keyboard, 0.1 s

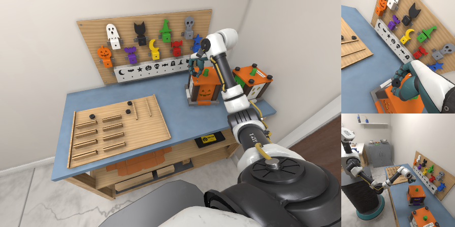R 131 419 612, 0 100 0, -59 0 81, 20, tips 14 27 124, 24 62 125, 6 61 125, -10 42 56, -22 42 51. Base. Head -29 49. Camera 642, 1 77 63, 100 -1 0

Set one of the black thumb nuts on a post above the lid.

> d4 f4 w1 x15
